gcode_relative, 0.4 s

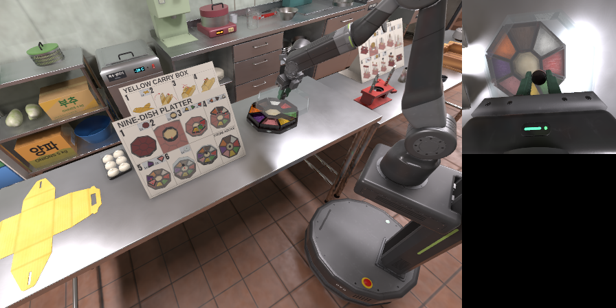R 605 -49 123, 27 -11 -96, -37 -93 0, 29. Base. Camera 208 771 670, 47 -50 -72, -78 -63 -7

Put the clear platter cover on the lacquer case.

G91 G1 X25.3 Y24.2 Z-18.2 A0.0 B0.0 C0.0 S0.0
